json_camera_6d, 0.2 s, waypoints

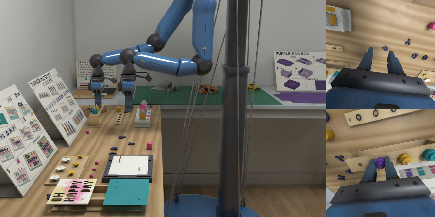R -331 -18 2050, -1 97 23, 1 23 -97, 26. L -149 -1 1748, -1 97 24, 0 24 -97, 40. Base. Camera 536, 1 -97 -23
{"right": {"position": [-0.331, -0.018, 2.050], "rotation": [1.000, 0.004, 0.015, 0.013, 0.232, -0.973], "gripper": 0.026}, "left": {"position": [-0.149, -0.001, 1.748], "rotation": [1.000, 0.006, 0.003, 0.001, 0.235, -0.972], "gripper": 0.040}, "base": [0.000, 0.000, 0.000]}

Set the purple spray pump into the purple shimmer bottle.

{"right": {"position": [-0.323, -0.080, 2.037], "rotation": [0.877, -0.105, 0.469, 0.481, 0.209, -0.852], "gripper": 0.020}, "left": {"position": [-0.148, -0.001, 1.749], "rotation": [1.000, 0.006, 0.011, 0.009, 0.233, -0.972], "gripper": 0.040}, "base": [0.000, -0.001, 0.000]}
